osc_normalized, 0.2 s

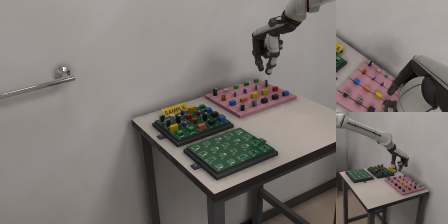R 801 -77 148, 5 1 -100, 100 2 5, 3, tips 22 48 177, 23 84 178, 9 62 105, -14 57 94, -30 55 85. Base. Camera -234 803 654, 81 -39 -44, -46 -88 -8

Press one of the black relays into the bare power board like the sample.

[0.005, -0.001, -0.117, 0.000, 0.000, 0.000, 0.95, 0.000, 0.000, 0.000, 0.000, 0.000, 0.000, 0.000, 0.000, 0.000, 0.000, 0.000, 0.000, 0.000, 0.000, 0.000, 0.000, 0.000, 0.000]
